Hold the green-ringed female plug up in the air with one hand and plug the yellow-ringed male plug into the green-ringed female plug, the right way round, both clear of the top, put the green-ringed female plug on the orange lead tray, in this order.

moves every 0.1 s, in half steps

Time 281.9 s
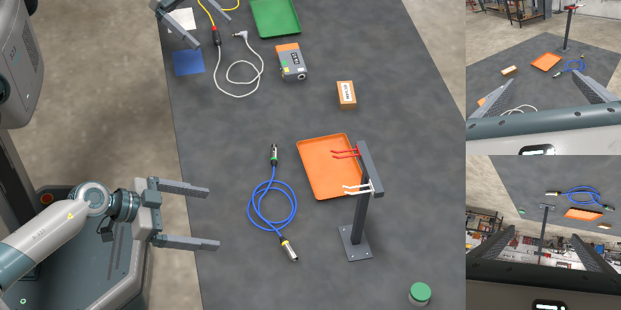C550 R477800451586549515481504598128e357760384 L475796593572542444443489418128e391796702

R498498501 L498498501
R499498498503502501500 L503500501498498501500
R504500494507506501496 L510504502497496503496
R514504487516516502500 L525510502493492510500
R525510478528526503492 L543518503489486514496
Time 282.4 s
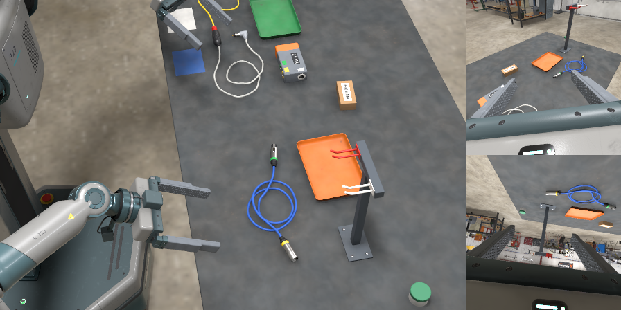C550 R478800450586549514484501599128e357761384 L476797593572543445445487418124e392797702

R536514469541538504500 L561524504485480520500
R544518461551548506496 L577530505483474525496
R549520457558554507500 L585534504480470529500
R550522456560556506497 L589538502478468529496
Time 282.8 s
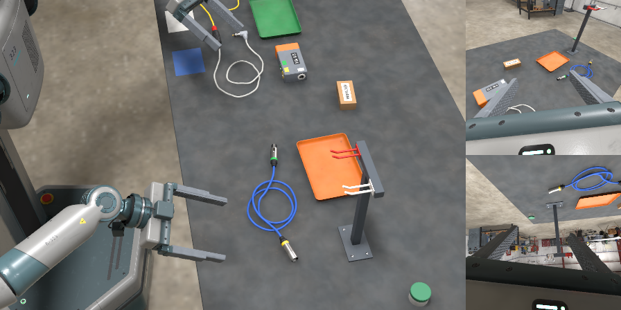C550 R484803445587550506506476597116e362769385 L487801594573547450457473414116e399802696

R550524456560556506500 L588538500478468529500e559544436
R549526458560556506496 L584540498481470530497e560540434
R547526464561556504500 L577542492481470530500
R544530467561558504496 L573544487483470530496
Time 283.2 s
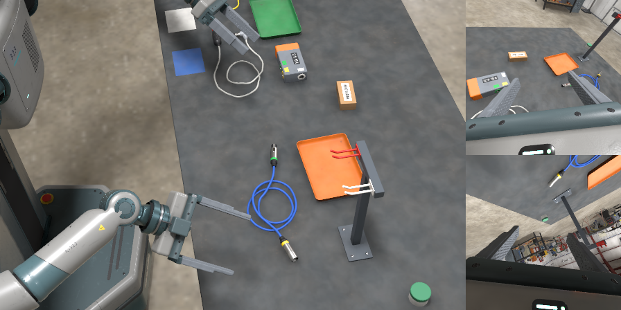C550 R492808438585552497535448578109e369780388 L501808593572554456478457412109e408808686

R542530471560558502500 L569546483483470531500
R541532473560558502496 L565546480483470531496
R540532476560558502500 L564544476483470531500
R539532478560560502496 L559542476483470531496
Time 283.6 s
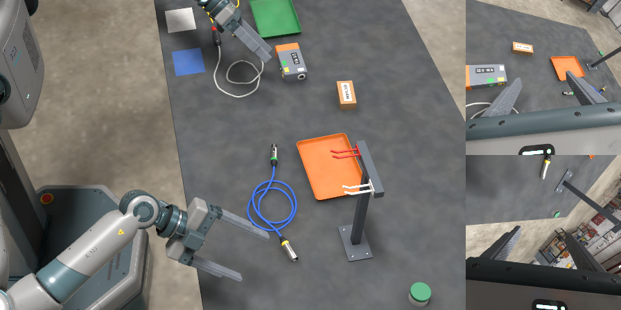C550 R499813434582556489555428543101e376792393 L512815590568562461500447415101e417812675

R537530484558560503500 L555536471485470531500
R535530489557560501496 L548530465485470531496
R532528494555560502500 L544524461488470532500
R530528500555562500496 L538518457490470531496
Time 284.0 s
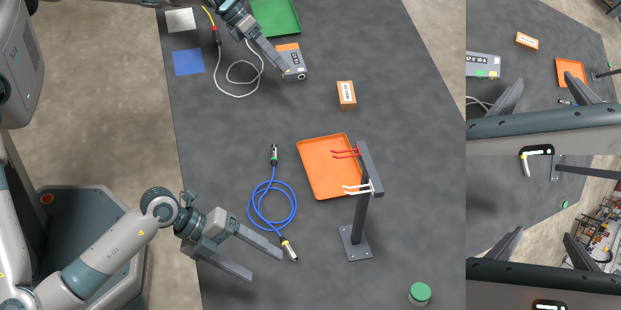C550 R505818431576562482563422499093e385803401 L520821585563570466522442421093e426813663

R529526502555562500500 L534514454490470533500e562490407
R528526505555564500495 L532514453490470533495
R527522508555564500500 L526510451492470532500
R526516515552566499496 L520508447494470531496
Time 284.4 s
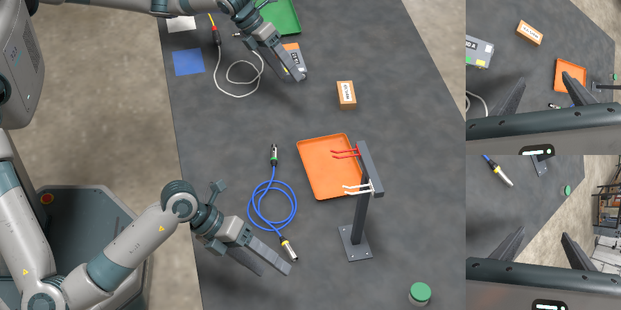C550 R510822431569568477555429456084e396813411 L526824578554579472545444430084e436811649

R522512521550566500500 L515506445496470530500
R520506526548568499496 L510502443498470529496
R519504529548568499500 L504502441498470529500
R519504533548568499495 L502502440500470529495
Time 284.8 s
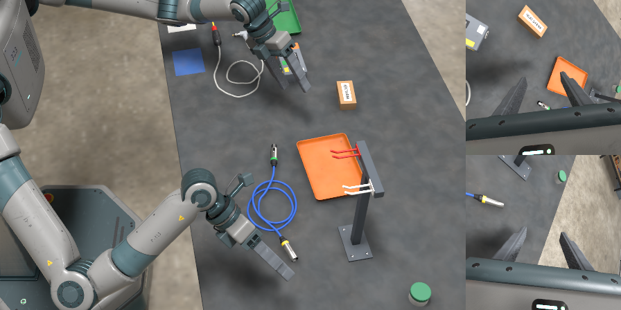C550 R514825434560575473533446422076e407818424 L529825569545587478564452440076e443806635

R516506537546570499500 L496506441502470530500
R514512542544570500496 L491512441504470529496
R512516547539572500500 L486516438506468528500
R509522551537574499495 L479522439508468527495
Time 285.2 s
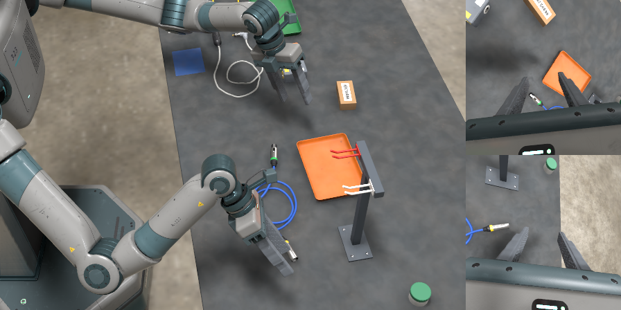C550 R517827440550582472499468405067e418821438 L528827559533593486580465451067e449801620

R507524556535576500500 L475526439510466526500
R506528558533576501496 L471528441511466526496
R503528562530576500500 L467530440512466523500
R501530565529578500495 L461530443516466521495
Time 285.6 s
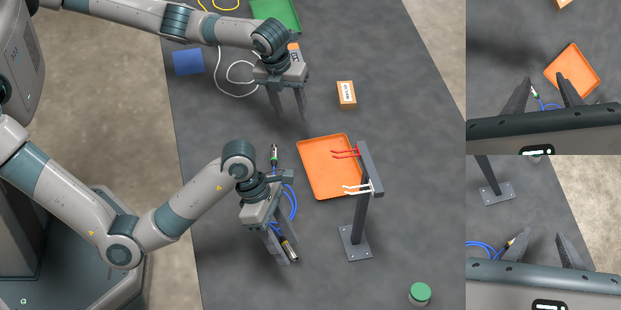C550 R518831448538588470461486409058e426822454 L525831550521598496591479465058e451796605

R500528564523572498500e541508637 L460530450517468519500
R497524558519564498500e535510657 L462524458515472515500
R493524553513554501500e527508654 L466522467514476511500
R490524551512550501496e523500630 L466520469514478511496
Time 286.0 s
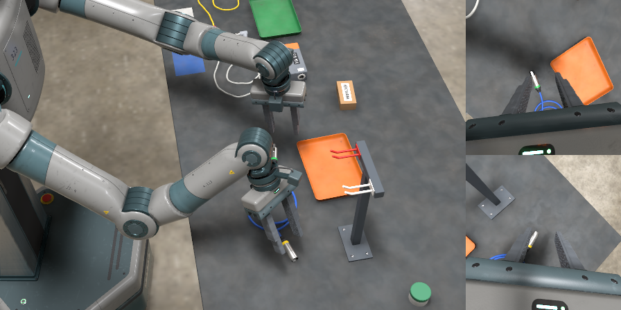C550 R519836457527591469430496428053e432824475 L519836542511599507597491479053e450793592

R490526552512552501500e521490611 L464520468514478511500
R491526550512552501500e518484595 L463520466514478511500e495466434
R494520544509546500500 L467518471513480510500e494466448
R494512536504534500500 L477512482510484507500e498468461
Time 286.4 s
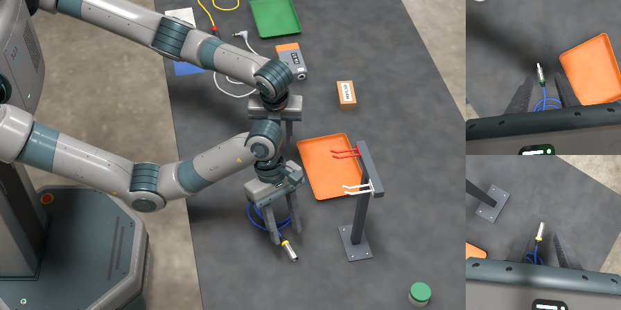C550 R518840465517594469414499450049e435822491 L514840537503599515600498490049e449789583

L484506489e499478474
R496502511
hold
hold
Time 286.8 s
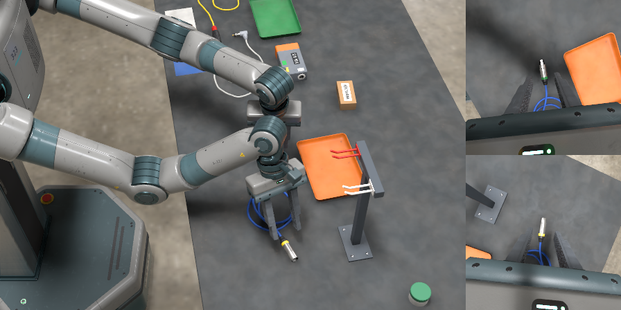C550 R517841467515594469410500457049e435822494 L513841535501598518600500495049e449787580

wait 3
L497498503
R496494502502500499500 L495496504
Re503496507
hold
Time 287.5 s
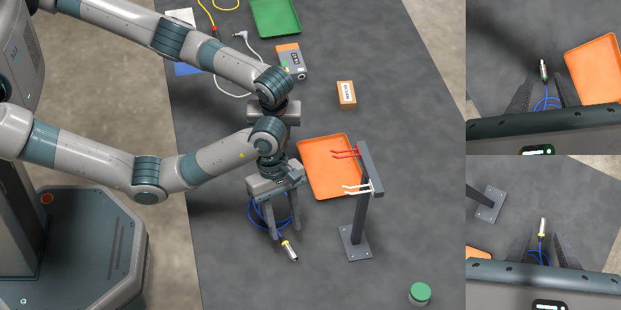C550 R517841467515594469410500457049e435822495 L512841535501598517600500494049e449787581

hold
hold
R498498501498500501497 L496500502500500500497
R498506501 L497508503
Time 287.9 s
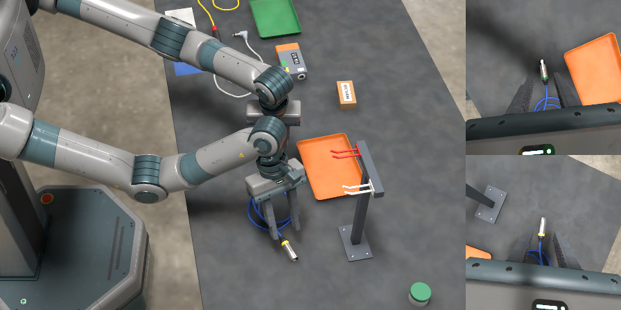C550 R517841467515594469410500457046e435822495 L512841535501598517600500495046e449787581

R497516499 L497518503500500500497
R499532498 L498534505
R500546496500500500495 L498546505500500500497
R500554496 L496554506
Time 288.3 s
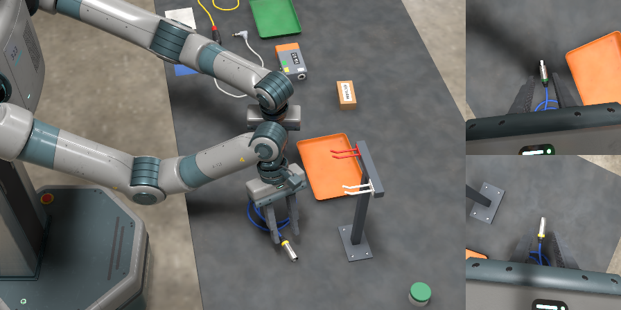C550 R517846467514594469410499457041e434823495 L512846536501598518600500495040e449789581

R501556493500500500495 L496556506500498500496
R500550496 L496552506
R498542496 L498542505
R499530498 L497530503
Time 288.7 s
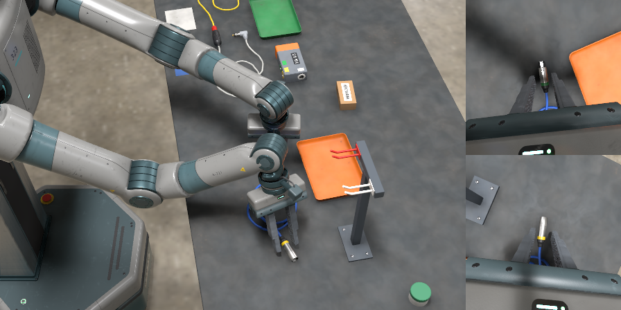C550 R518854466514594469410499457036e432826495 L512854536501598518600500495036e447793580

R498520501 L497520503
R498510501
R498504501499500498497 L498504501499500498497
R498498501499500498497
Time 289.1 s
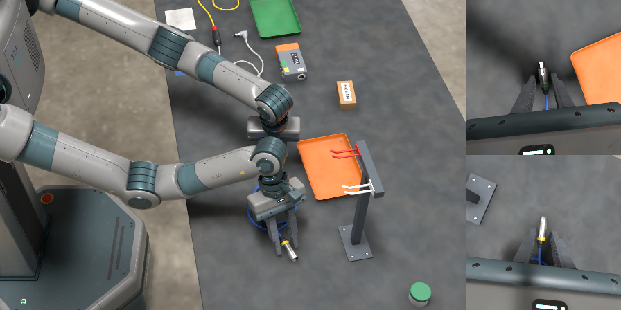C550 R518856466514594469410500457033e431827495 L512856536501598518600500495033e447794580

L496498502
L497498503500500500500
R499498503500500500467 L497498503500500500467
hold
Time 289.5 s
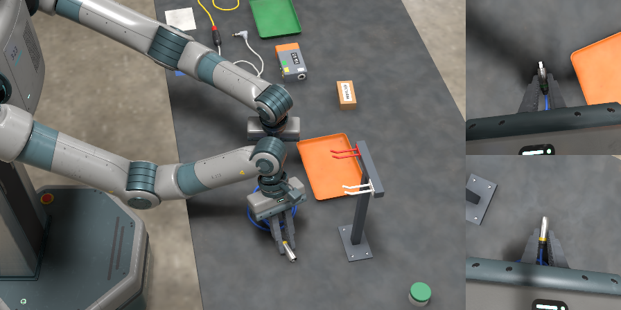C550 R518856466515594469410500457018e430827495 L512857537501598518600500495018e447794580

L496496502
hold
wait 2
R496490502 L496490502
R498482501 L496482502500502500500
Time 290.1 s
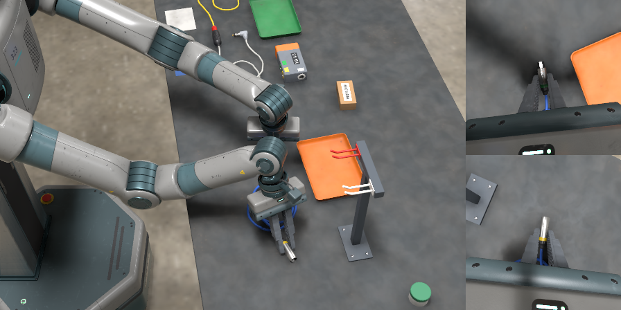C550 R518856466515594469410500457018e431827495 L512856536501598518600500495018e447794580

R501466502500492500500 L496468502499508498500
R503454503500484500500 L496456500497518499500
R509444505498468501500 L493446499496534495500
R512438508499454503500 L491444495495548494500
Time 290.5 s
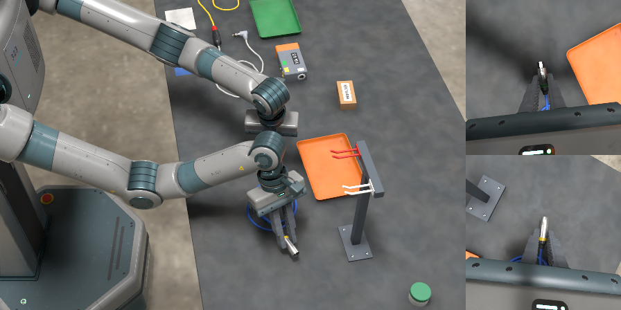C550 R519850466518594470414500448018e432826494 L512850536505599516599498484018e448794583

R517436510497442503500 L490446491496564491500
R519440513497432503500 L489448490498572490500
R519444513494428501500 L488452488499578487500
R517446514493426499500 L488454488499580487500
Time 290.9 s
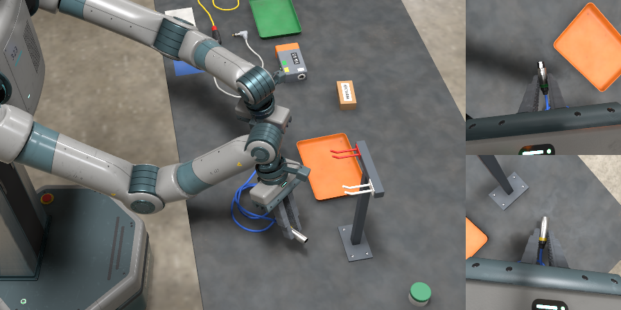C550 R522841468526594476438497422018e433824489 L511842534516598511585492449018e449796591

R514448516490424498500 L487458486502582486500
R511450515488424499500 L487458486504580485500
R506454515488424497500 L489460485507580482500
R504456514487426495500 L488462483507580482500
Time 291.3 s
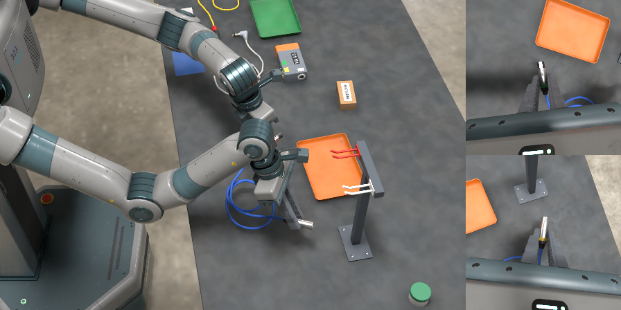C550 R524833470536592483474492404018e433824483 L509836532528596504555487417018e450796599

R500458515484426494500 L488466483511580480500
R497460517482426493500 L489466481513578479500
R495462518481426491500 L489468481515578476500
R491464519481428491500 L491470480517576475500
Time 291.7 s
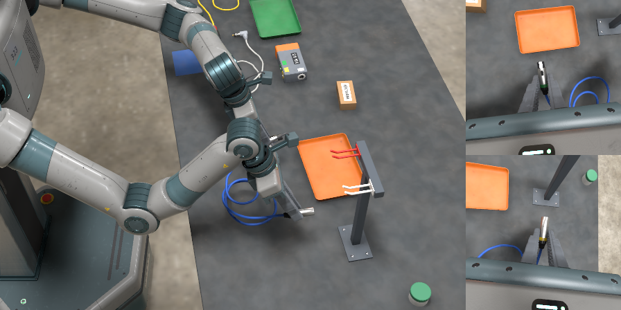C550 R524828472545589490513483402018e432824476 L508831528540592496514490402018e451794606

R488466518478428490500 L490472478521576473500
R487468519477430488500 L490474478523574472500
R482470519474430485500 L492474477524574470500
R478472521473430484500 L491476475526572469500
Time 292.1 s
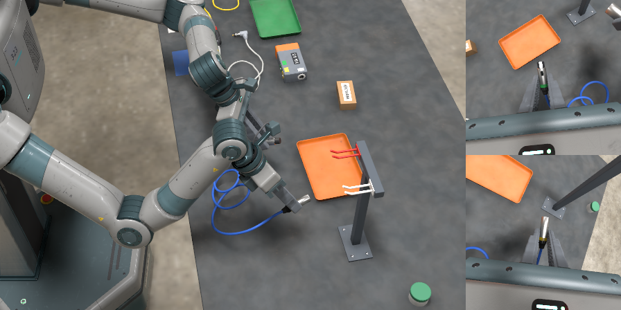C550 R522824474552586497542471414018e429826468 L507828525549587490479501402018e453790611

R475474522473430484500 L493478475527570468500
R473476523470432483500 L492480473531568466500
R469478523470434481500 L492482473533566466500
R465482524469434479500 L493482470534566463500
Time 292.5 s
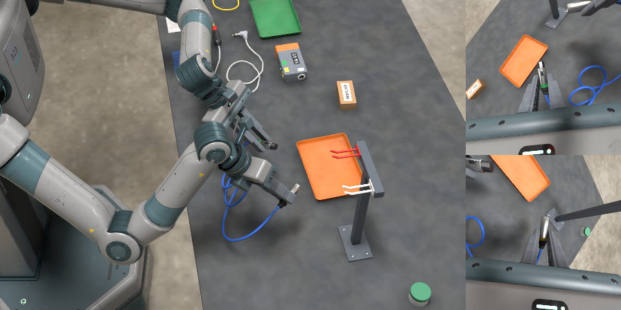C550 R519820477559580504566454440018e423828459 L507825521559579483447523418018e454785615

R461482526466434478500 L492484468536564462500
R459484525465436476500 L492484466538562461500
R457486526463438475500 L492486466539560461500
R453488527463440475500 L494488466540558458500
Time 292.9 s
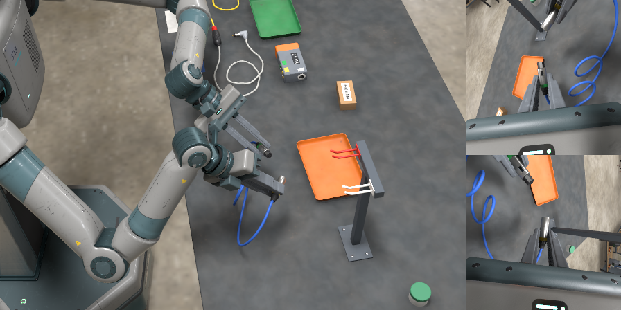C550 R513818481566574512574437475018e416830448 L506823515568570477431549447018e456779616

R453490527465444476500 L494490466539554461500e510442489
R456492528468450477500 L493492470537546464500e512420488
R464494527477460482500 L494494476527536473500e511420484
R475498527484472488500 L495496485520524480500e507438486
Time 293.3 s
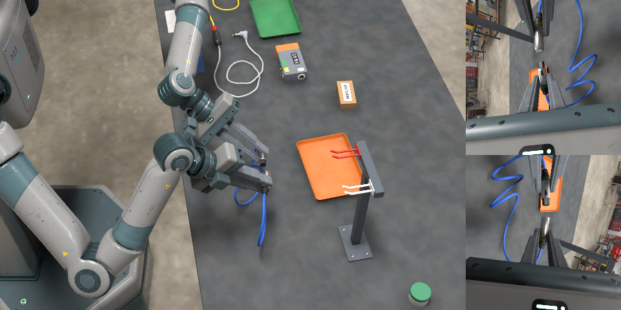C550 R506817485571568518568427507018e409830439 L505822510574560471433571477018e457769614

R485500524490484493500 L495496494510514489500e504458494
R492500521 L497498499e501482493
R497500517
R497498512
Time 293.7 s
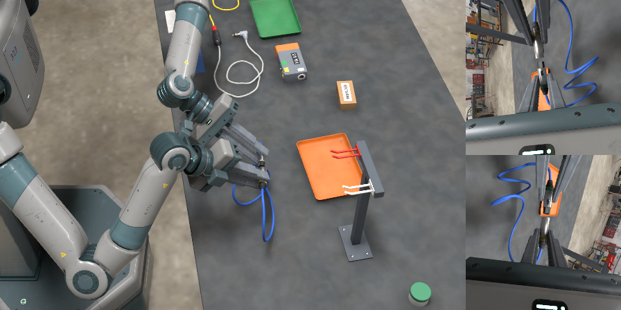C550 R505817488572567521565425515018e407831439 L505822509575558469436575484018e458764613

hold
R497498503499500498500
L497496503502500499500
hold
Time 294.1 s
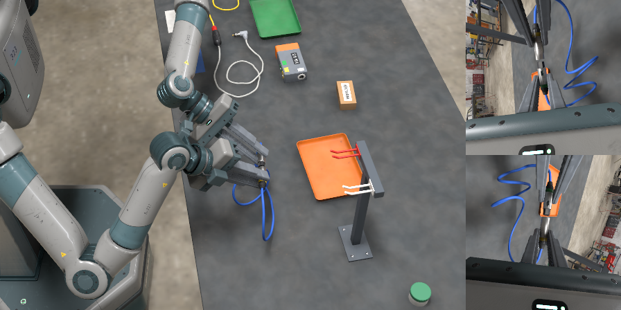C550 R505817489572566521565425515018e407831439 L505822509575558469436575485018e458764613

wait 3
L498498501
hold
R497496503
hold
hold
R496496506e507504510
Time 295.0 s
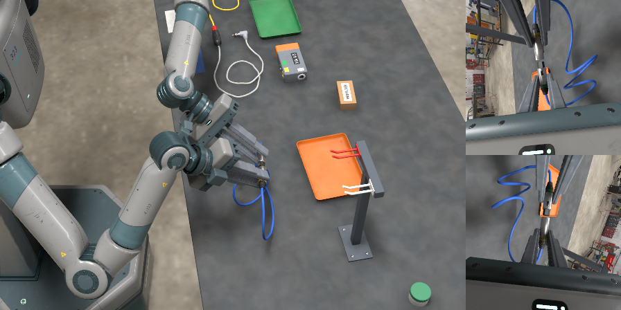C550 R505817489572566521564425515018e407831439 L505822509575558469436575485018e458764613

R495496509
R496496511
R496496511
R497498512
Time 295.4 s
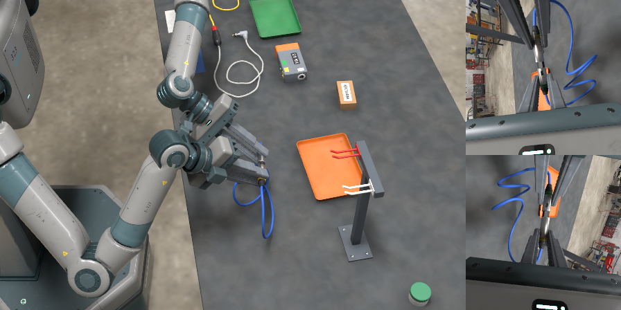C550 R504817490572566521564425515018e408832440 L505822509575558469436575485018e458764613

R497500512
R498500514
R498500516
hold
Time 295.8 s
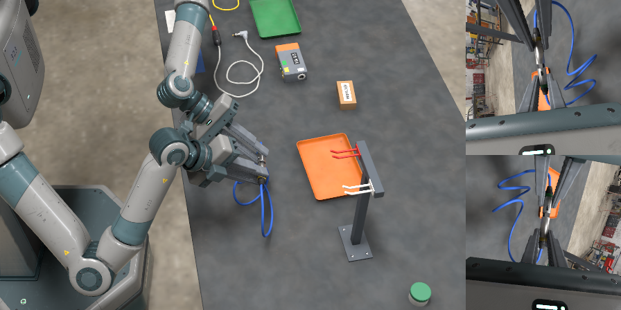C550 R504817492572566520564425515018e408832441 L505822509575558470436575485018e458764613

hold
hold
hold
R499498512
R498500516
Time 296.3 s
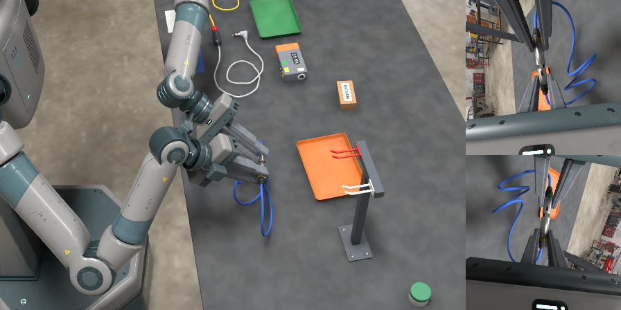C550 R504818492572566520564425515018e408832442 L505822510575558470436575485018e458764613

R498500521
R497502523
R498502525
R497502528
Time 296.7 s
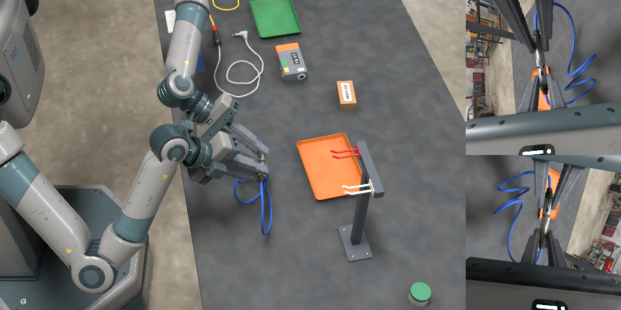C550 R504818493573566519564425515018e409832443 L505822510576558470436575485018e458764613

R497502528
R497502528
hold
R497502523
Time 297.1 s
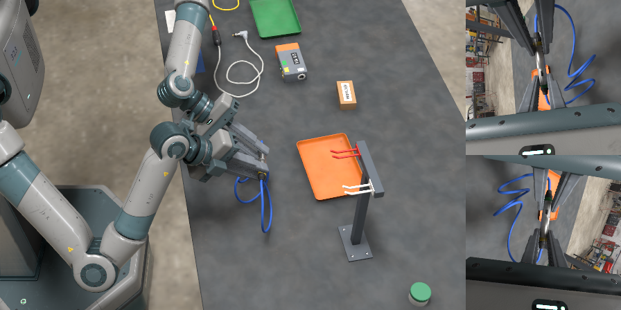C550 R504818495573566518564425515018e410833444 L506822511576559471436575485018e458764613

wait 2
R497498508
R497496499
R497494493
R498496490
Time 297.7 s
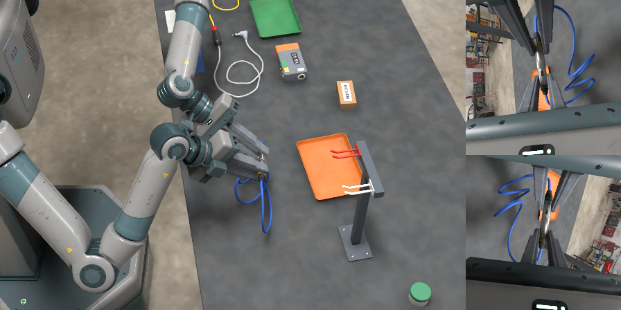C550 R504818494572566519564425515018e409832443 L505822510576558471436575485018e458764613

R499496492
R499496494
R498496496
hold
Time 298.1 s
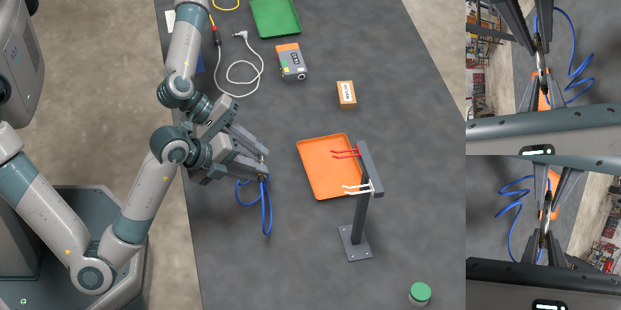C550 R504818493572566521564425515018e409832442 L505822509575558470436575485018e458764612

hold
R498498501 L497498503500502500504
R500498504 L497498503498502501522
hold
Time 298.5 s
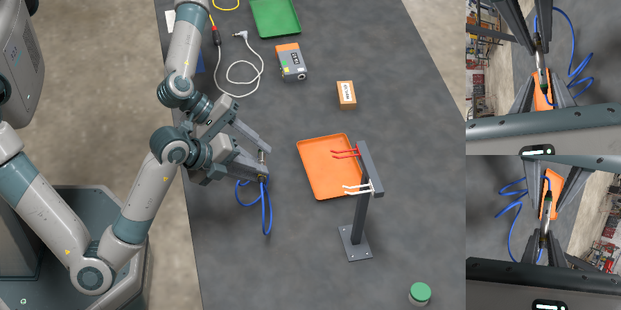C550 R504818493572566521564425515018e408832442 L505822509575558469436575485040e458764613

L495496504500500500503
L487490510
L475480518500500500504
L457470541
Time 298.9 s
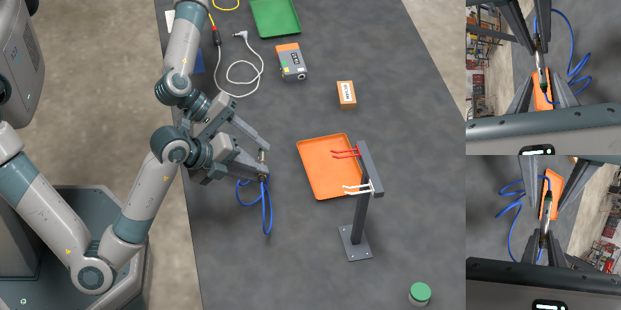C550 R505818493572566520564425515018e409832442 L504821510575558469435575485047e458763614

R497496503 L446464566
R503488507 L446472596
R511478515499502503500 L452486620
R528466529500506509500e561474543 L461496633
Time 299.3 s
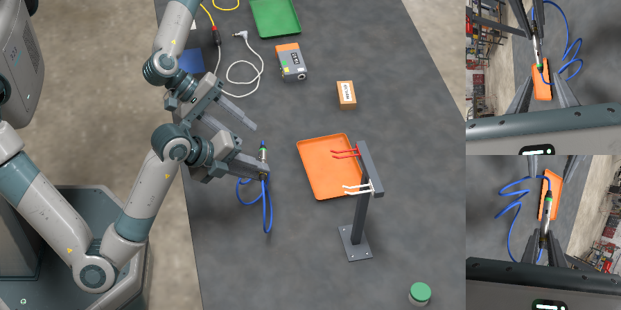C550 R505816494572567520565425515018e410831443 L495816524575558468435575485047e457760626

R544460546499510513500 L465500634
R559476568501516522500 L471502611
R569502581501522528500 L476502585
R572540584501526532500 L484500549
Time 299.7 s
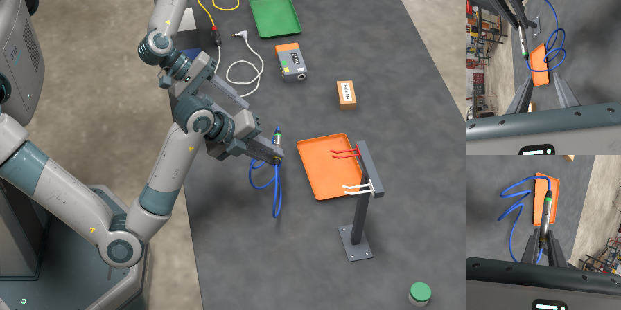C550 R515814504565575515575434509018e424825454 L491817541575558468435575485047e453759643

R574572579499530533500 L492498526
R575594565499530531500
R576604552498528529500
R577600536496526526500
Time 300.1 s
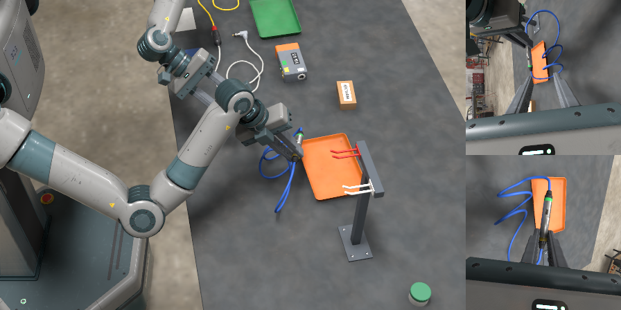C550 R527828514552586505586449496018e434820471 L491817543575558469435575485047e452759646

R579590526497524523500
R579578515498522521500
R576566508498520516500
R569554502499518513500
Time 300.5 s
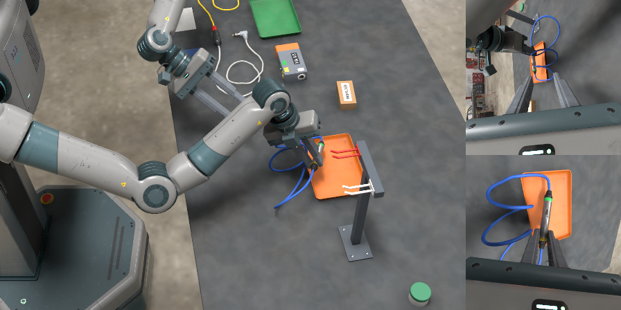C550 R540841517541591498590459487018e441813482 L491817543575558469435575485047e452759646

R558546498500514511500
R544540496506512504500
R532540492513508499500
R518540492519506494500
